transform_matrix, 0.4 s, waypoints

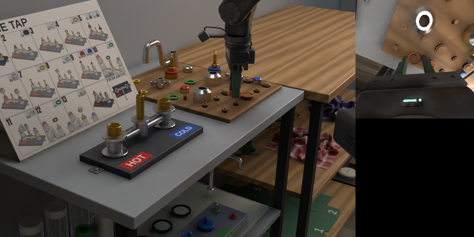R 338 330 52, 0 0 -100, 98 -21 0, 39. Base. Camera -925 768 546, 89 -20 -40, -21 -98 1
matrix: 0.205 0.979 -0.002 0.338 0.979 -0.205 0.001 0.330 0.000 -0.002 -1.000 0.052; gripper: 0.039
base: 0.000 0.000 0.000

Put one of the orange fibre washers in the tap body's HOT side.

matrix: 0.308 0.951 0.000 0.305 0.951 -0.308 -0.001 0.380 -0.001 0.000 -1.000 0.119; gripper: 0.033
